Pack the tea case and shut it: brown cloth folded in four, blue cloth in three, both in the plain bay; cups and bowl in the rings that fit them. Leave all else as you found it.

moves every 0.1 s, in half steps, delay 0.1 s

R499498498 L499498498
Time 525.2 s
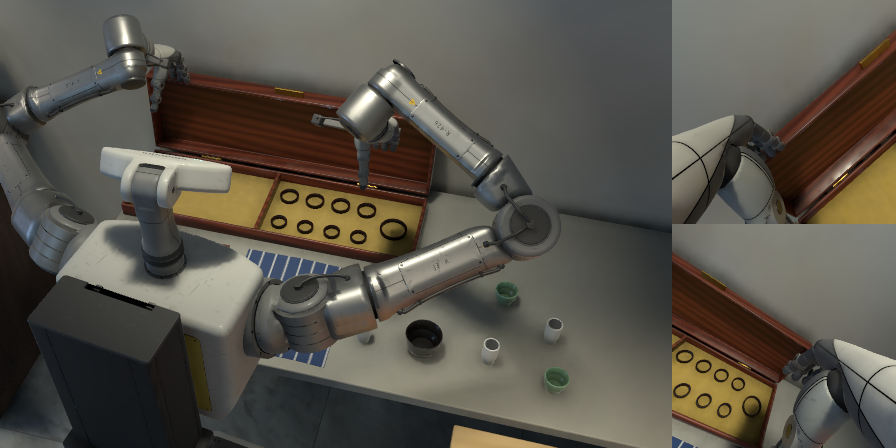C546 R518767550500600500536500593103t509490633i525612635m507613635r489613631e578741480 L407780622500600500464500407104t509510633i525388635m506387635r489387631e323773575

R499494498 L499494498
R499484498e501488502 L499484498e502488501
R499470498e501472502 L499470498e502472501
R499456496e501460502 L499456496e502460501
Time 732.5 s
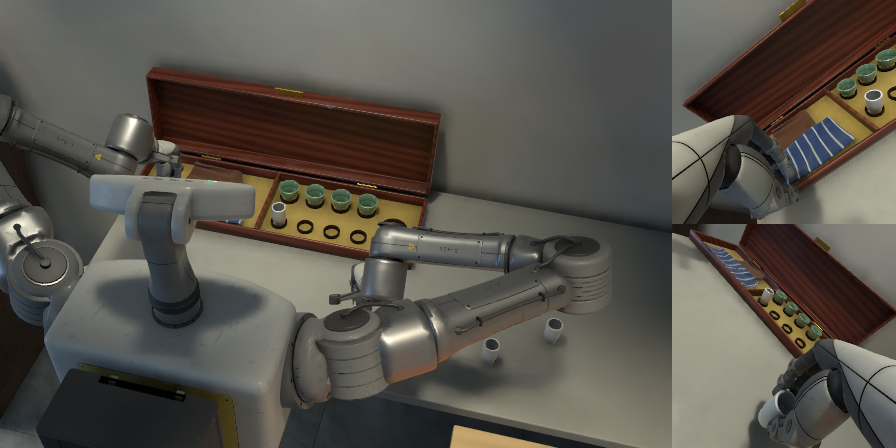C546 R514821507500600501491500600023t515529634i526568636m506569635r489545561e592735455 L411805571498600491477491403009t517462635i524437635m506437636r489436632e336707515

R478474552500506500500
R476488555500508500500
R476496555500510500500
R475498557500510500500
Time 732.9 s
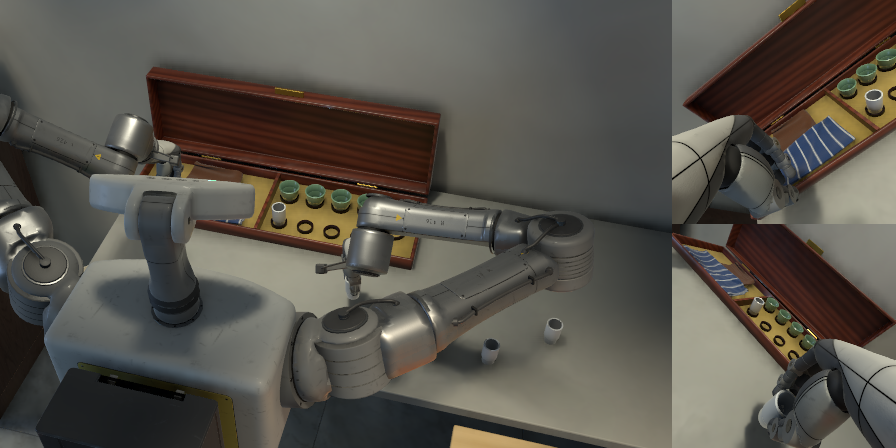C546 R510818518500600500496500600023t515529634i526568636m506569635r489545561e588735462 L411806571498600491477491403009t517462635i524437635m506437636r489436632e336707515

R474498560502508499500
R472498562502508501500
R473498564502510501500
R473498564500510500500t501513497i499492498m500495498r500501500
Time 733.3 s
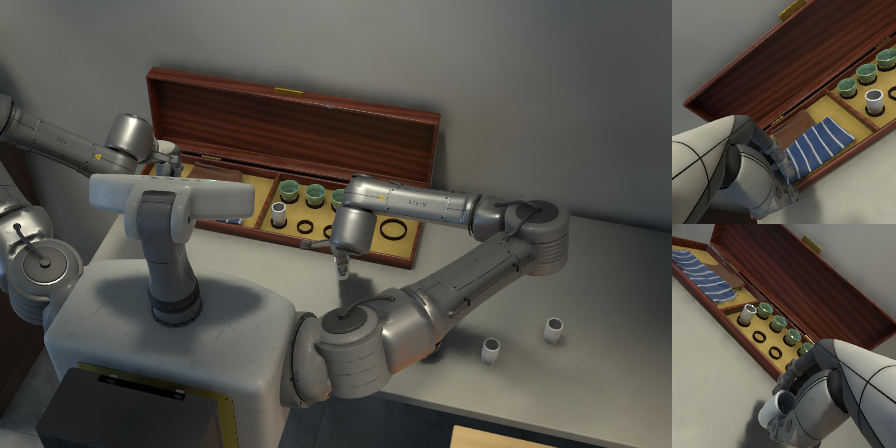C546 R504818531500600500503500600023t515529634i526568636m506569635r489545561e581738473 L411806571498600491477491403009t517462635i524437635m506437636r489436632e336707515

R471498565500508500500t501514497m500494498
R472498567502508499500t501515496i498491498
R472500567502508499500t501515496
R472498567502510499500t501515496
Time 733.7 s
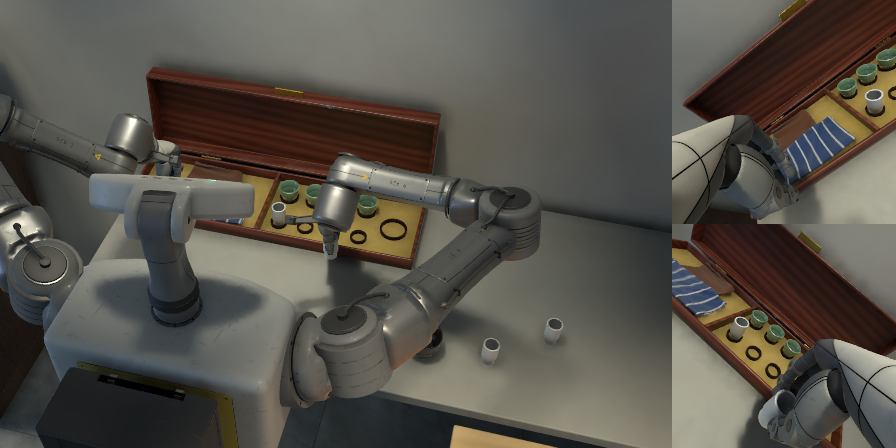C546 R498818546500600499509501600023t515530634i526568636m507569635r489546561e572740483 L410806571498600491477491403009t517462635i524437635m506437636r489436632e336707515

R471498565502510501500t501515496
R473498564502508501500t501514496
R474500562502508499500t501514496
R476500561502510499500t501514496
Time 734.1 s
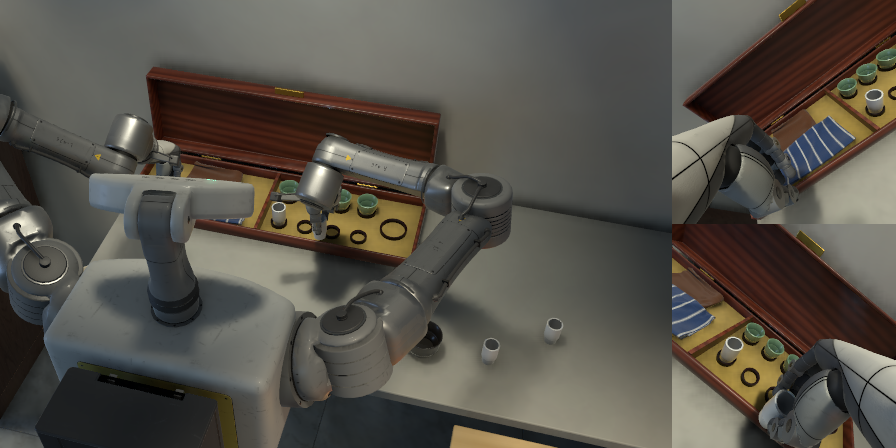C546 R491818562500600499516501599023t515530634i526568636m507569635r489546561e559742493 L410806571498600491477491403009t517462635i524437635m506437636r489436632e336707515

R476500559502510499500t501514496
R476510559502508501500t501514496
R477524557502506501500t501514496
R483532540t501514496
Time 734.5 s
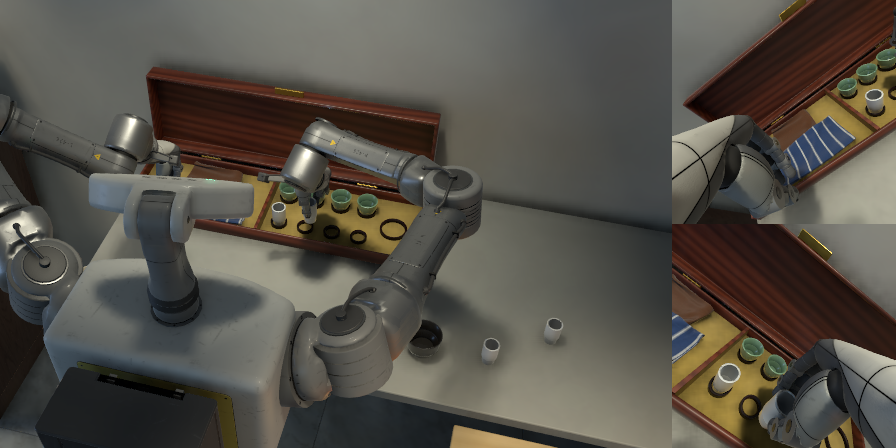C546 R486820574500600499522501598023t515530634i526568636m507569635r489546561e551744498 L410806571498600491477491403009t517462635i524437635m506437636r489436632e336707515

R492534521502502499500t501514497
R498532507t501514497
R502526499t501514497
R501514498t501515496
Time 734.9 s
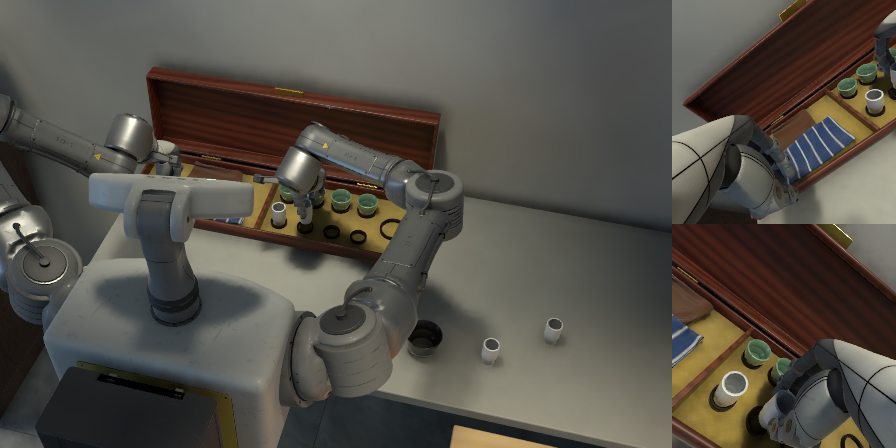C546 R484827579500600499523501597023t515529634i526568636m507569635r489546561e544749501 L410806571498600491477491403009t517462635i524437635m506437636r489436632e336707515

R501504498t501515496
Rt501515496
Rt501515496
Rt501515496
Rt501515496
Rt501515496
Rt501515496
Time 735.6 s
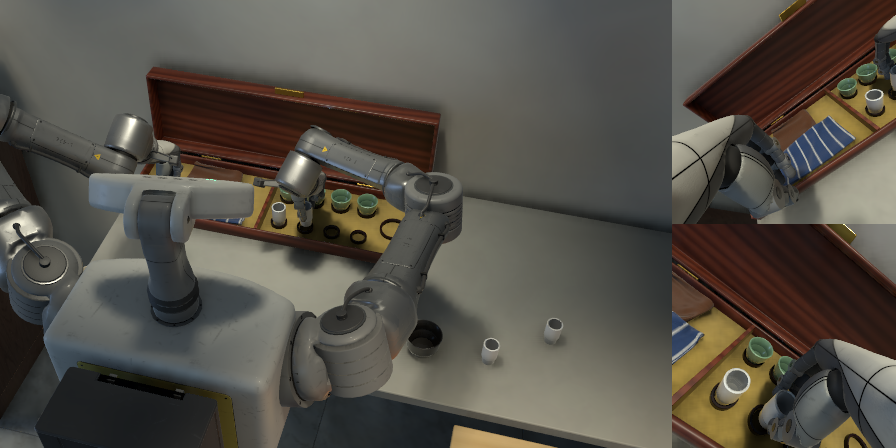C546 R484829579500600500523500597023t515530634i526568636m507569635r489546561e543750501 L410806571498600491477491403009t517462635i524437635m506437636r489436632e336707515

Rt501515496
Rt501515496
Rt501515496
Rt501515496
R503500497t501515496
R501504498t501515496
R501508498t501515496
R499512498t501515496
R501514498t501515496
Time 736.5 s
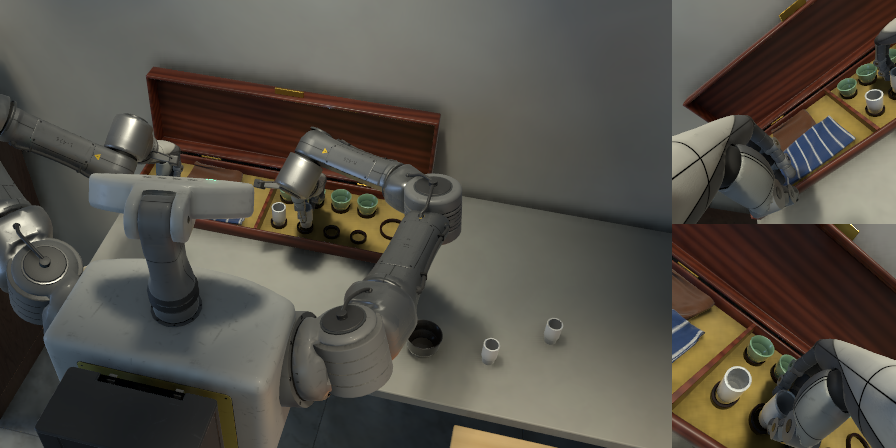C546 R484830579500600500523500597023t515530634i526568636m507569635r489546561e543751501 L410806571498600491477491403009t517462635i524437635m506437636r489436632e336707515

R501514498t501515496
R501512498t501515496
R501508498t501514496
R501504498t501514496
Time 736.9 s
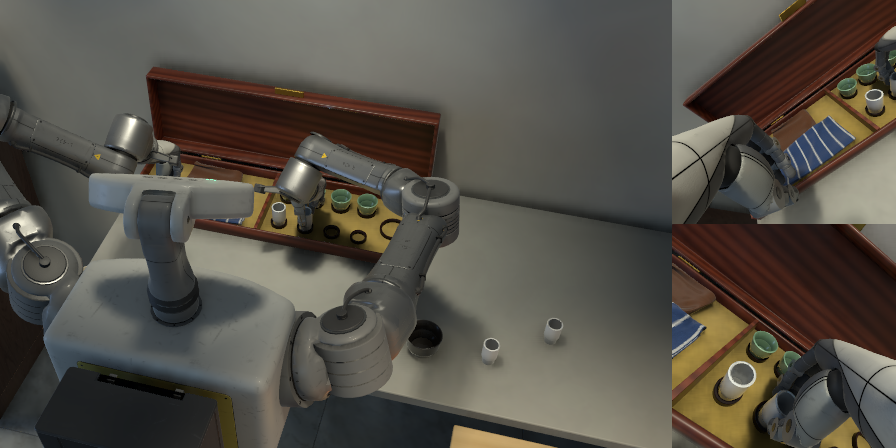C546 R484833579500600500523500597023t515530634i526568636m507569635r489546561e542753501 L410806571498600491477491403009t517462635i524437635m506437636r489436632e336707515

Rt501514496
Rt501515496
Rt501515496
Rt501515496
Rt501514496
Rt501514496
Rt500507499i499495499m500497499
Rt500500501i500499500m500499500
Rt500499500i500501500m500501500
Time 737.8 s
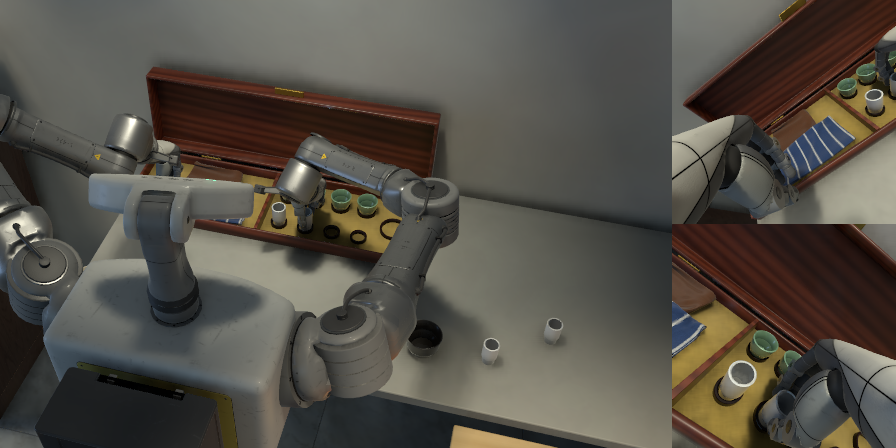C546 R484834579500600500523500597024t515529634i526568636m507569635r489546561e542753501 L410806571498600491477491403009t517462635i524437635m506437636r489436632e336707515

hold
Rt500500499i500502500m500502500
Rm500502500
Rt499496500i500505500m500505500
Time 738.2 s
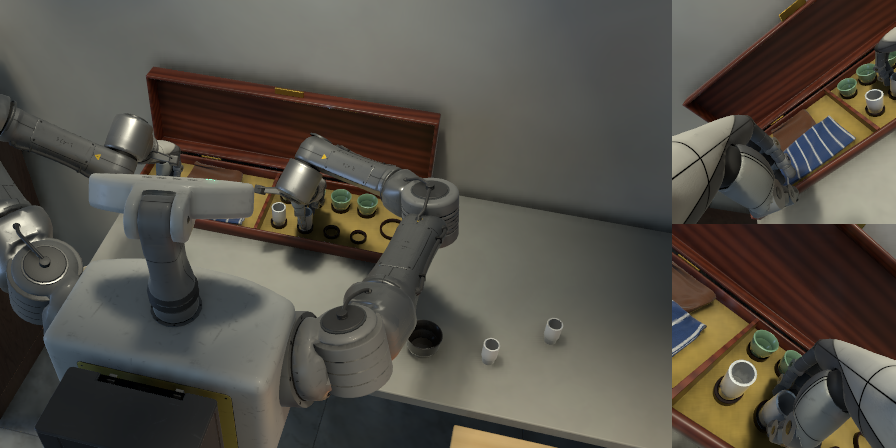C546 R484834579500600500523500597027t515527634i526570636m507571635r489546561e542753501 L410806571498600491477491403009t517462635i524437635m506437636r489436632e336707515

R501498498t499492500i500510499m500508500r500498505
Rt499492500i500511499m500509500r500499506
Rt499495500r500499506
Rt500499500i500503500r500499506
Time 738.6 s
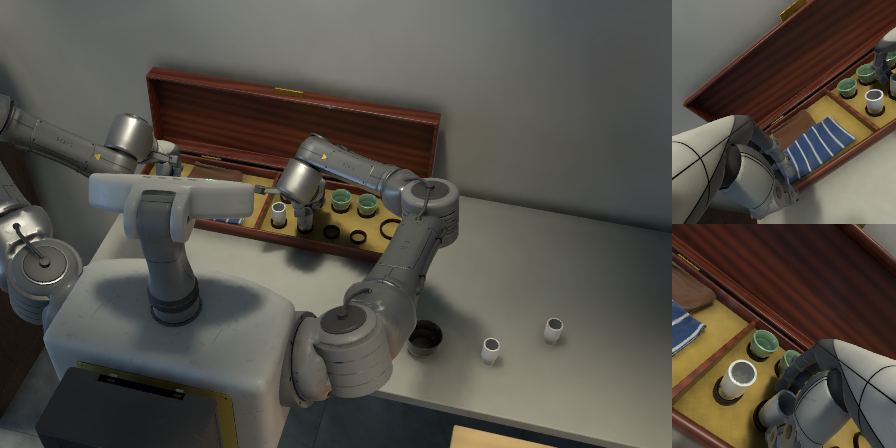C546 R484834579500600500523500597045t514520634i526581635m507580635r489545566e542753501 L410806571498600491477491403009t517462635i524437635m506437636r489436632e336707515

hold
Rr500499504
hold
R501488498
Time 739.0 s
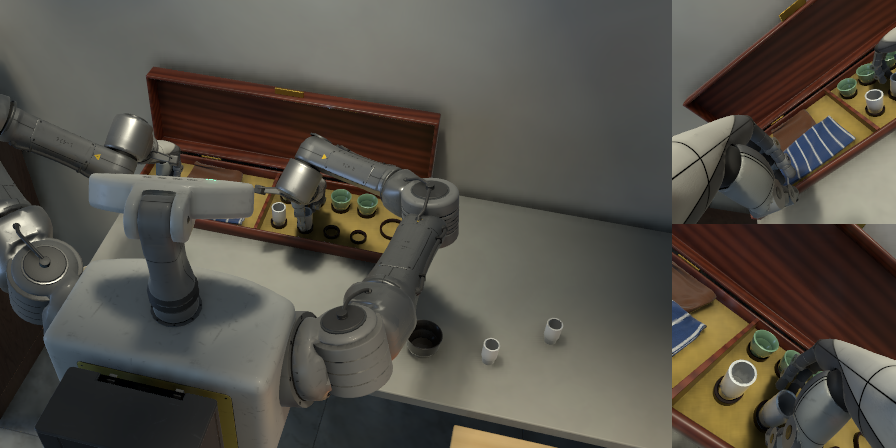C546 R484834579500600500523500597045t514520634i526582635m507581635r489544571e542753501 L410806571498600491477491403009t517462635i524437635m506437636r489436632e336707515

R501472498
R506456492
R514446485
R528450473500502500500
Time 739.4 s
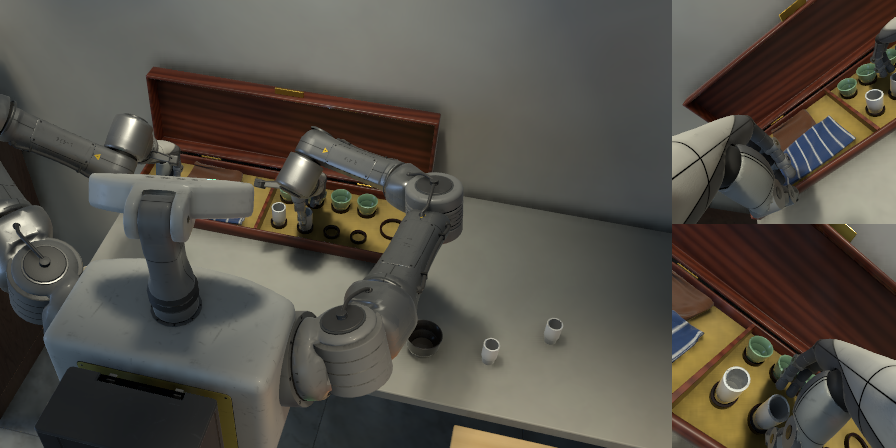C546 R485826578500600500523500597045t514520634i526582635m507581635r489544571e545748500 L410806571498600491477491403009t517462635i524437635m506437636r489436632e336707515

R544462458
R556476448
R557490446
R555496446498502501500
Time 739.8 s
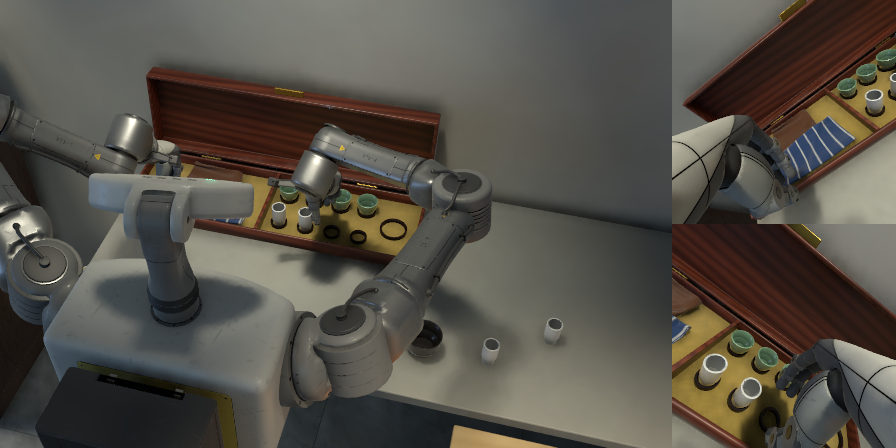C546 R494821570500600501524499597045t514520634i526582635m507581635r489544571e554744496 L410806571498600491477491403009t517462635i524437635m506437636r489436632e336707515

R555498446
R557498446
R559500445500502500500
R559498445
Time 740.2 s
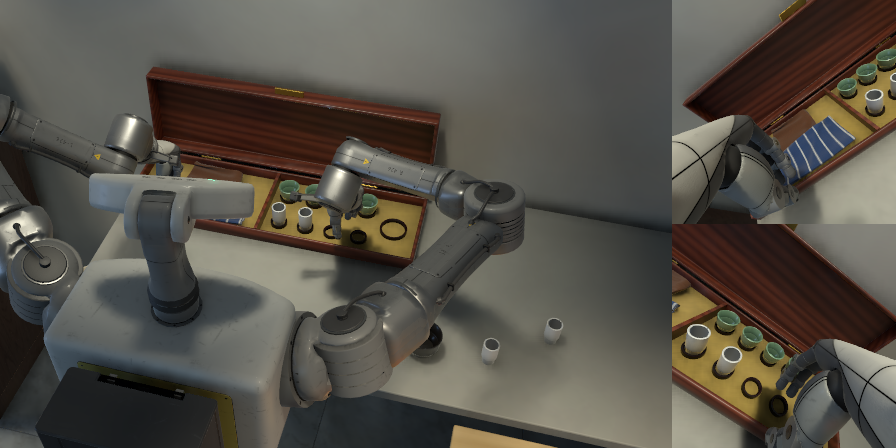C546 R506820559500600501525500597045t514520634i526582635m507581635r489544571e567741487 L410806571498600491477491403009t517462635i524437635m506437636r489436632e336707515

R558498443
R558498443498502499500
R560498443
R560498443498502501500
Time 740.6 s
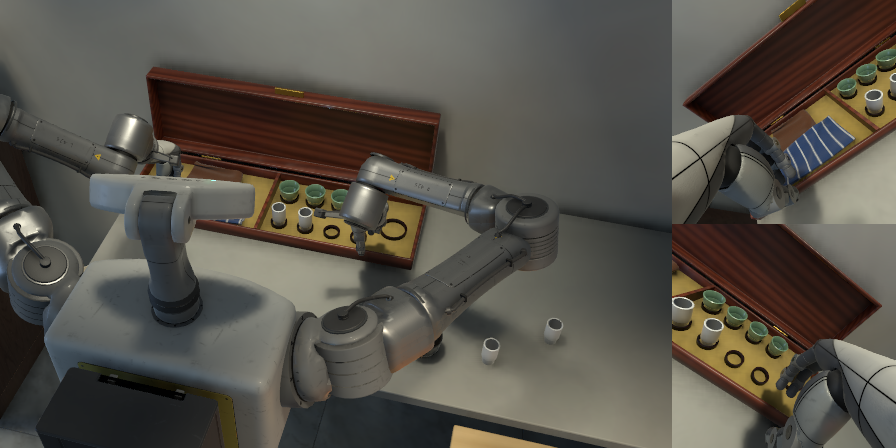C546 R518820547500600501526499596045t514520634i526582635m507581635r489544571e578739477 L411806571498600491477491403009t517462635i524437635m506437636r489436632e336707515

R560498441
R560498441500502500500
R560498443
R560498443
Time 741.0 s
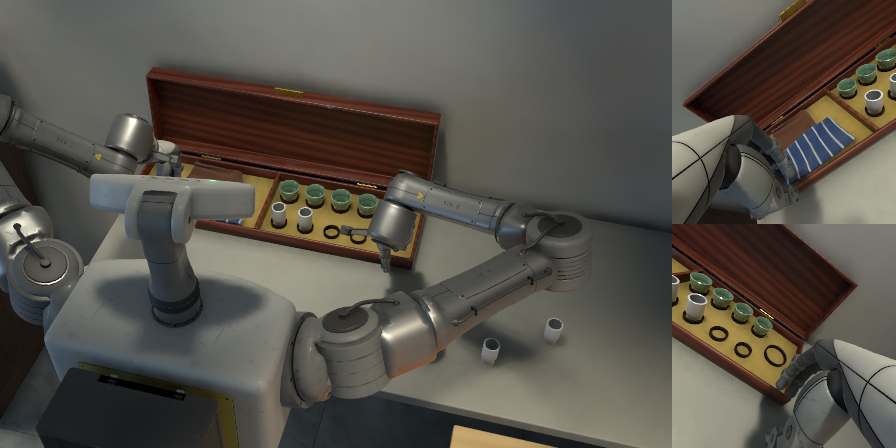C546 R531820535500600501528499596045t514520634i526582635m507581635r489544571e588736463 L411805571498600491477491403009t517462635i524437635m506437636r489436632e336707515

R562500440498502501500
R562498440
R560498441
R560498441500502500500
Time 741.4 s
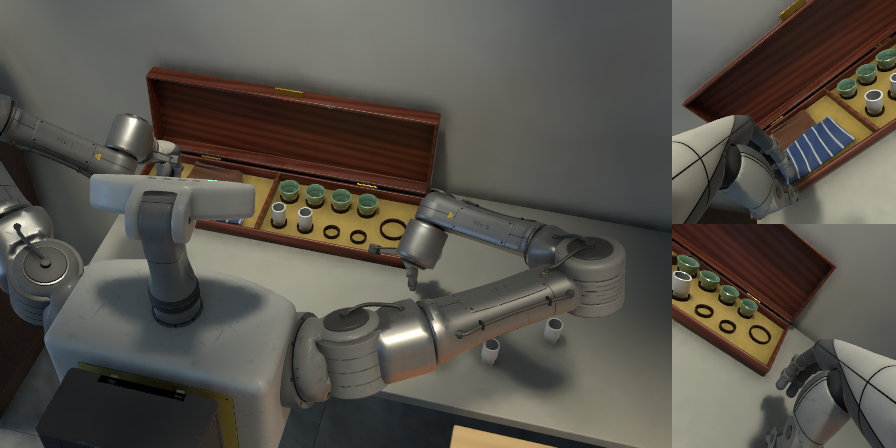C546 R544820523500600500528500596045t514520634i526582635m507581635r489544571e596732447 L411805571498600491477491403009t517462635i524437635m506437636r489436632e336707515

R562500442
R560500443
R560498443
R558498443500502500500
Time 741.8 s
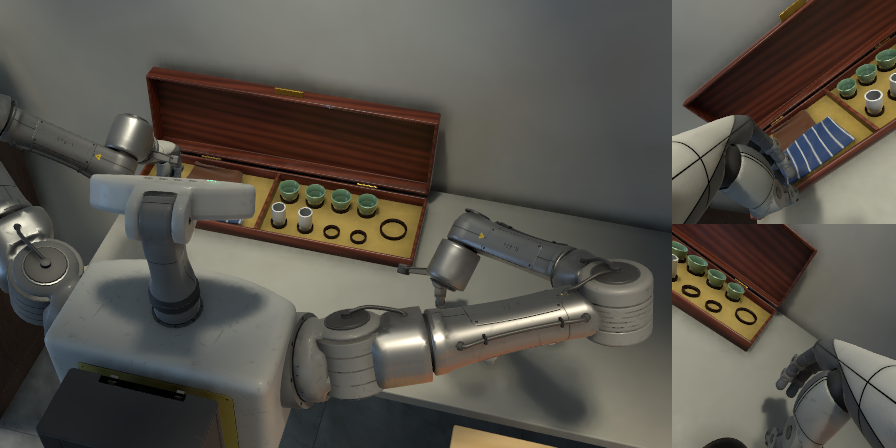C546 R557820510500600501529500596045t514520634i526582635m507581635r489544571e600726430 L411805571498600491477491403009t517462635i524437635m506437636r489436632e336707515

R558498443
R558500443
R558500443499502498500
R553502447
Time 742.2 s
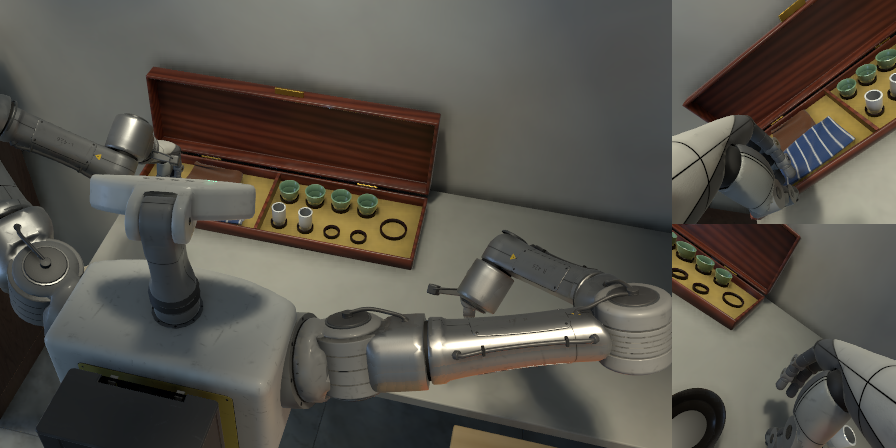C546 R572820497500600501530499595045t514520634i526582635m507581635r489544571e600719411 L411805571498600491477491403009t517462635i524437635m506437636r489436632e336707515

R545506454498502501500
R535510465
R526510474500502500500
R516506483
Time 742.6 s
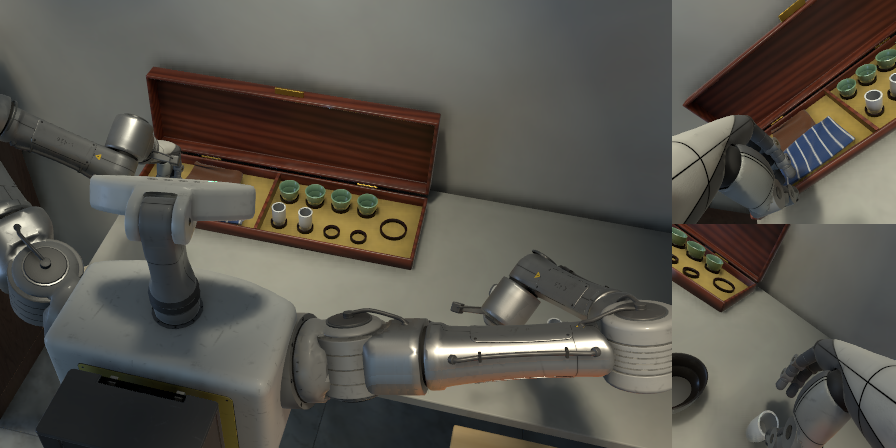C546 R579822490500600500531500595045t514520634i526582635m507581635r489544571e599716404 L411805571498600491477491403009t517462635i524437635m506437636r489436632e336707515

hold
hold
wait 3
R496498499
hold
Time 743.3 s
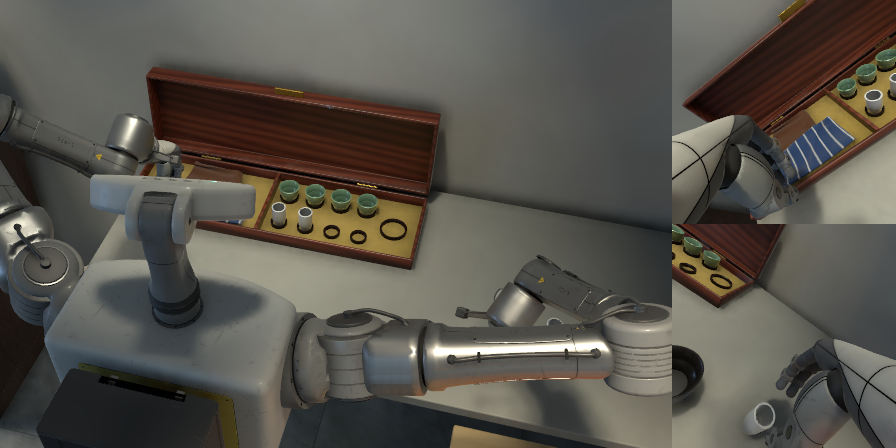C546 R581823488500600500532500595045t514520634i526582635m507581635r489544571e599716403 L411805571498600491477491403009t517462635i524437635m506437636r489436632e336707516

hold
hold
R496510501
R494520502
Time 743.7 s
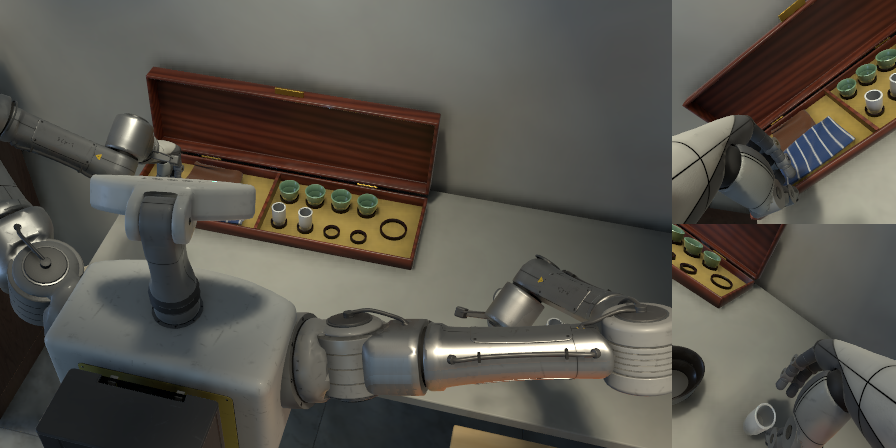C546 R580823489500600500532500595045t514520634i526582635m507581635r489544571e599716403 L411805571498600491477491403009t517462635i524437635m506437636r489436632e336707516

R496530499
R498536499
R498536499
R498534499
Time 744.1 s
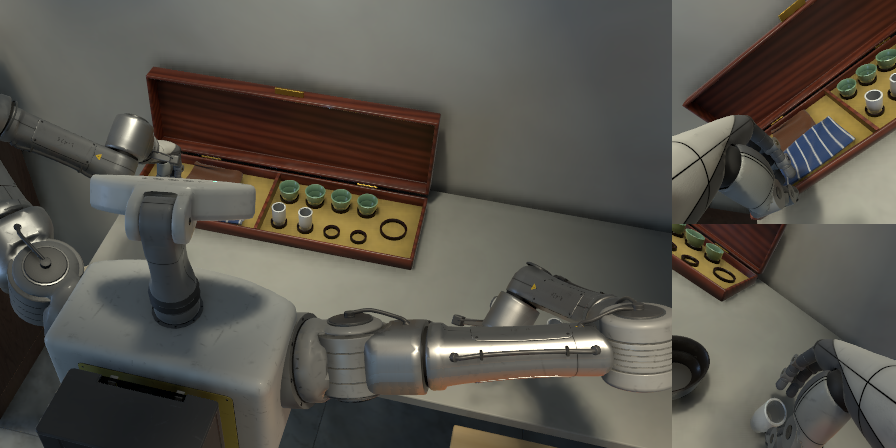C546 R580830489500600500532500595045t514520634i526582635m507581635r489544571e600720406 L411805571498600491477491403009t517462635i524437635m506437636r489436632e336707516

R498526499
R498518499
hold
hold
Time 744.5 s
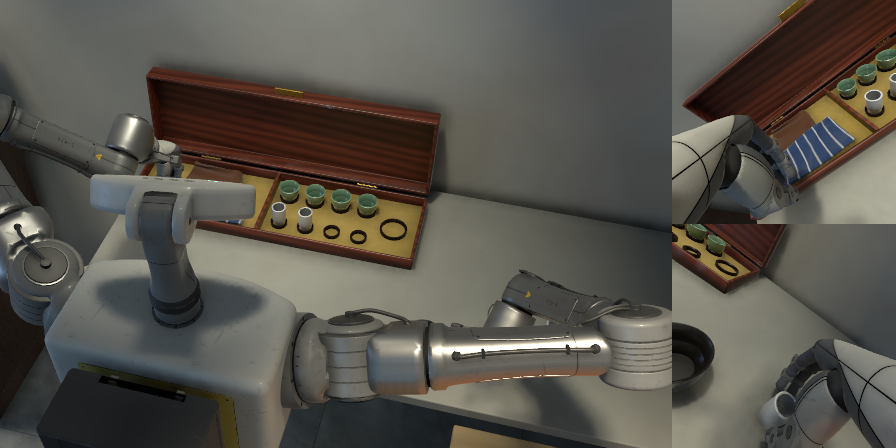C546 R580835489500600500532500595045t514520634i526582635m507581635r489544571e601723409 L411805571498600491477491403009t517462635i524437635m506437636r489436632e336707515

hold
Rt500503500i500496500m500497500
Rt501505500i500495500m500495500
R499500498i500495500
Rt501504500i500495500m500495500
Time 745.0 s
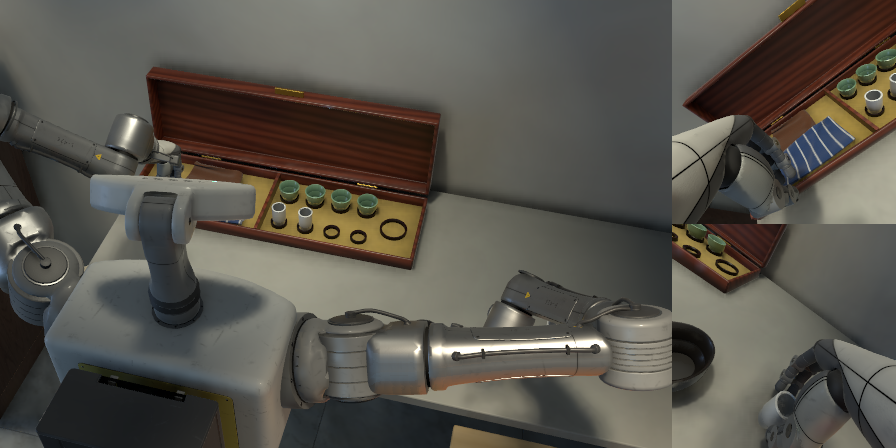C546 R580835489500600500532500595037t514524634i526577635m507577635r489544571e601724409 L411805571498600491477491403009t517462635i524437635m506437636r489436632e336707515

Rt501503500i500495500m500495500
Rt500503500i500495500m500495500
Rt501503500i500495500m500495500
Rt501503500i500495500m500495500
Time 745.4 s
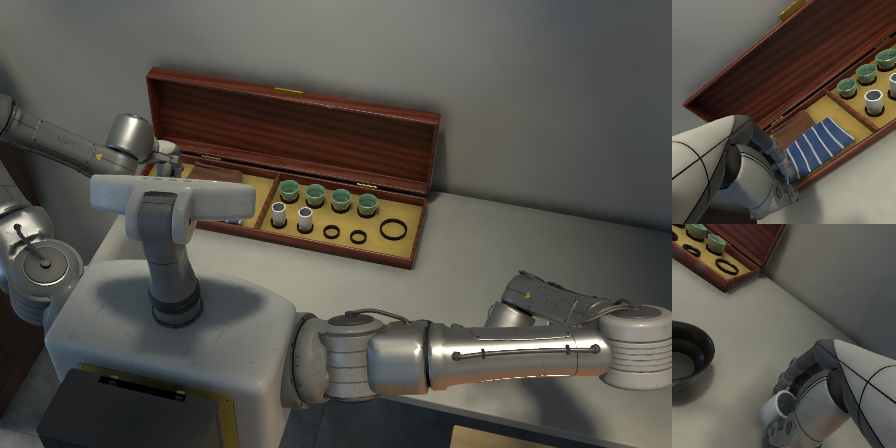C546 R580836489500600500532500595028t515527634i526571635m507571635r489544571e601724409 L411805571498600491477491403009t517462635i524437635m506437636r489436632e336707515

Rt501504500i500495500m500495500
Rt500499500i500497500m500498500
Rt500505499i499498499m500499499r500500499
Rt501511497i499496498m500497498r500500497
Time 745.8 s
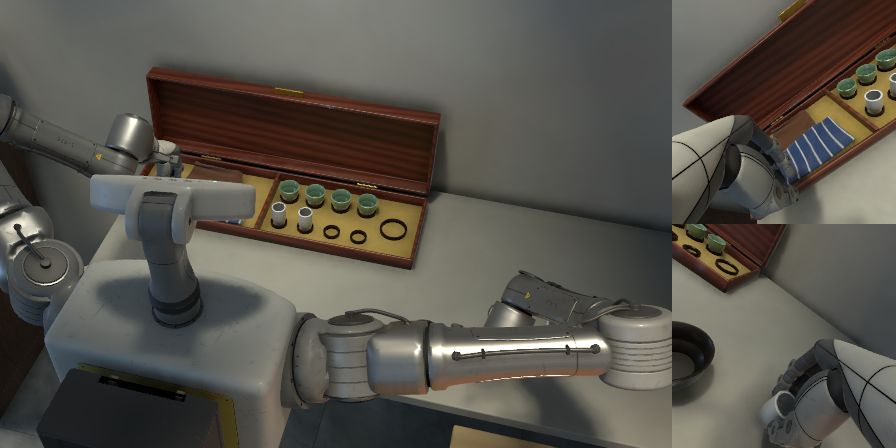C546 R580835489500600500532500595026t515527634i526568636m507569636r489544571e601724409 L411805571498600491477491403009t517462635i524437635m506437636r489436632e336707515

Rt501516496i499494498m500495497
Rt501514497m500494498r500500497
Rt501513497i499493498r500500497
Rt501513497r500500497
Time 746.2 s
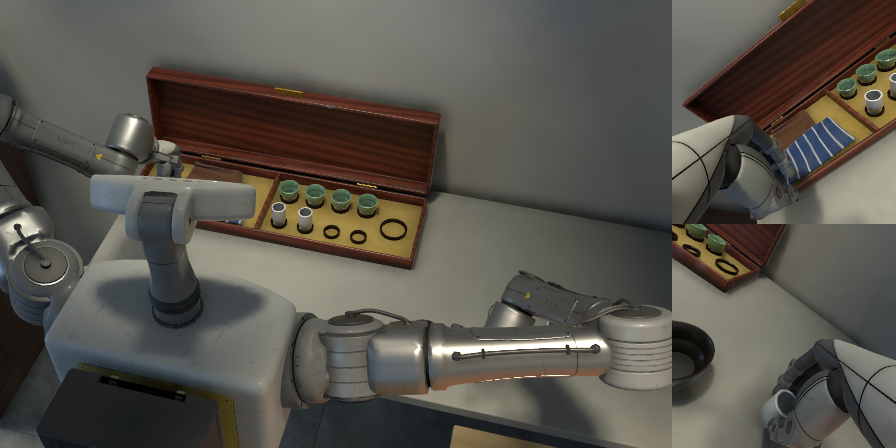C546 R580836489500600500532500595023t515529634i526569635m507569635r489544568e601724409 L411805571498600491477491403009t517462635i524437635m506437636r489436632e336707515

Rt501513497m500493498r500500497
Rt501513497r500501497
Rt501513497r500501497
Rt501513497r500501497
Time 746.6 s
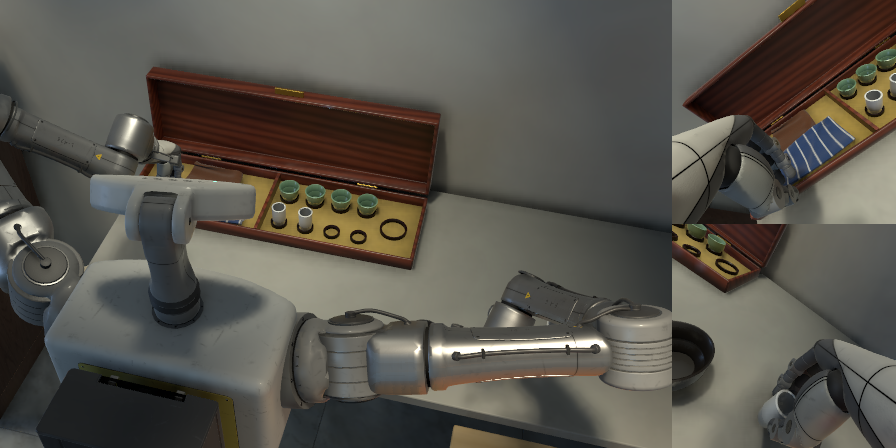C546 R580836489500600500532500595023t515529634i526568635m507569635r489544564e601724409 L411805571498600491477491403009t517462635i524437635m506437636r489436632e336707515

Rt501513497r500501497
Rt501513497
Rt501513497r500501498
R498488499t501513497r500501499
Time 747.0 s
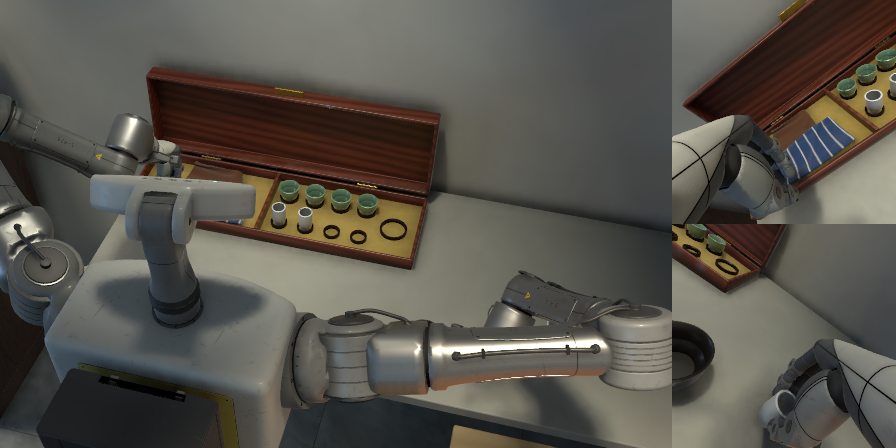C546 R580836489500600500532500595023t515529634i526568635m507569635r489546561e601724409 L411805571498600491477491403009t517462635i524437635m506437636r489436632e336707515

R498474499t501513497
R494458502t501513497
R491448505t501513497
R482442516t501513497
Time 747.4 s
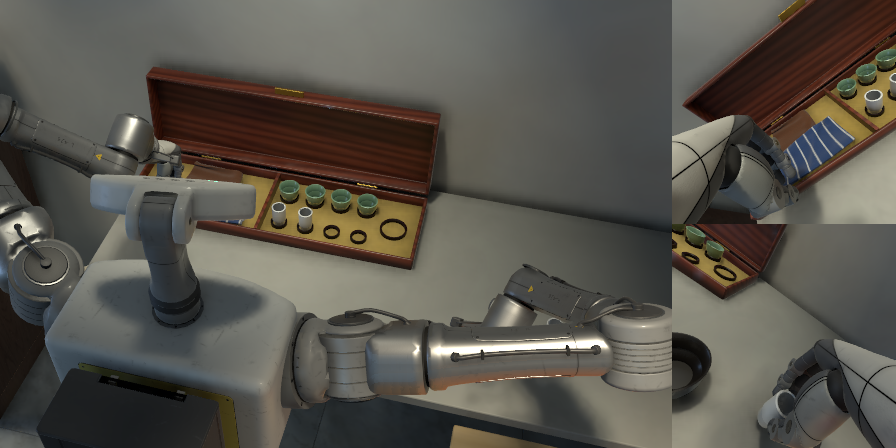C546 R579828490500600500532500595023t515529634i526568635m507568635r489546560e600720407 L411805571498600491477491403009t517462635i524437635m506437636r489436632e336707515

R472440527500498500500t501513497e495482512
R461450538t501514496
R457470544500498500500t501514496
R457486544t501513497
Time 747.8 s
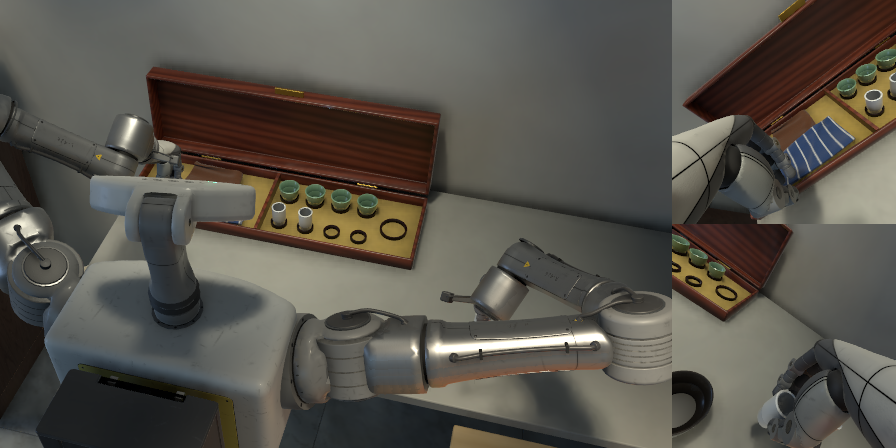C546 R573819496500600500531500595023t515529634i526568635m507569635r489546560e600717408 L411805571498600491477491403009t517462635i524437635m506437636r489436632e336707515

R457494544500498500500t501513497
R455498545t501513497
R453498545t501513497
R451498548500498500500t501513497
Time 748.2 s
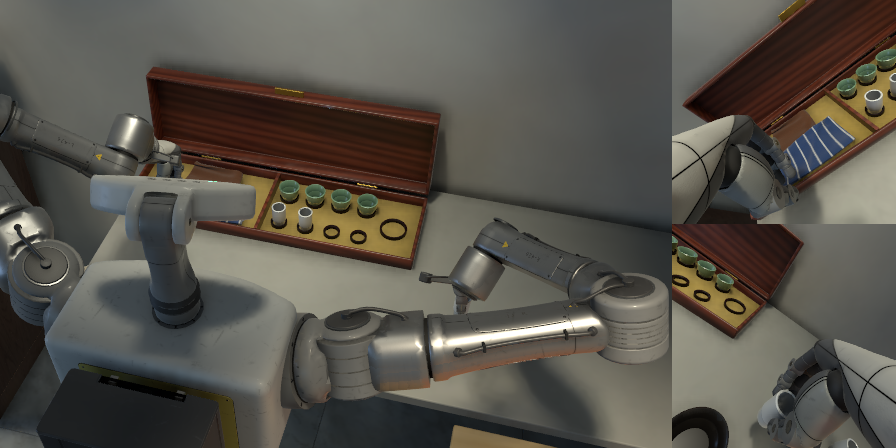C546 R564818506500600500530500595023t515529634i526568635m507569635r489546560e600721419 L411805571498600491477491403009t517462635i524437635m506437636r489436632e336707515

R450498550t501513497
R450498550502498499500t501513497
R450498550502498499500t501513497
R448498551t501513497e481518576
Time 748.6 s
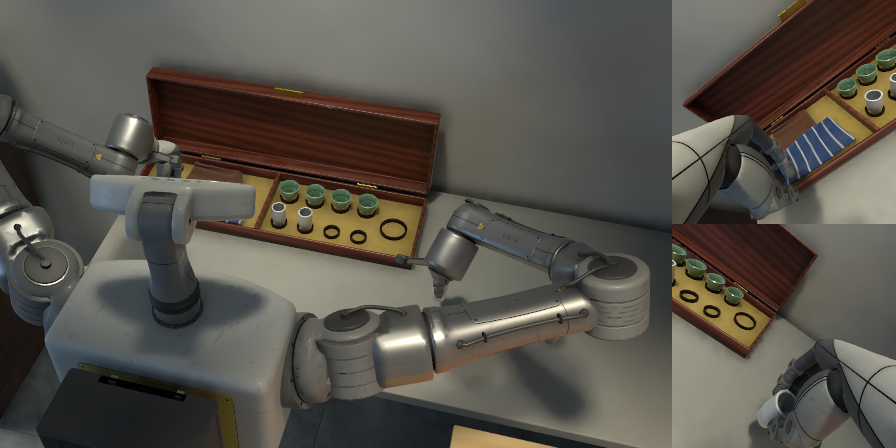C546 R554818517500600500529500596023t515529634i526568635m507568635r489546560e599726433 L411806571498600491477491403009t517462635i524437635m506437636r489436632e336707515

R447498553t501513497e480518575
R447498553500498500500t501513497m499493497e476520574
R447498553t501513497
R447500553502498499500t501513497
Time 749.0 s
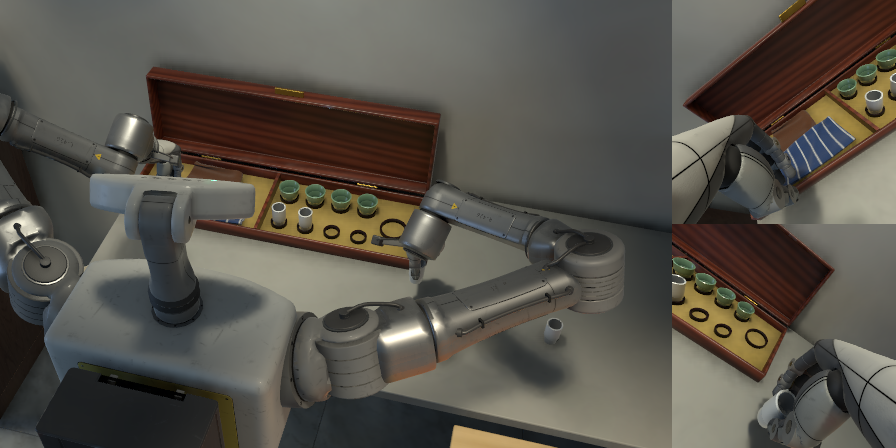C546 R541818530500600499528501596023t515529634i526568635m507568635r489546560e594731452 L411806571498600491477491403009t517462635i524437635m506437636r489436632e336707515

R447496555t501514497
R447498553t501514497
R447498553500498500500t501514497
R447498553t501514496
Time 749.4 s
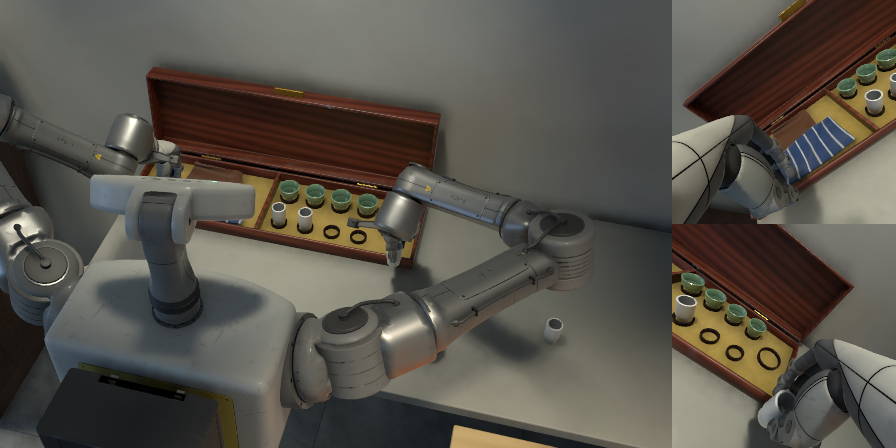C546 R530818542500600500527500596023t515529634i526568635m506568635r489546560e586735466 L411806571498600491477491403009t517462635i524437635m506437636r489436632e336707515

R447498553502498499500t501514496
R449498553t501514496
R451498552502498499500t501513497
R450498550t501513497
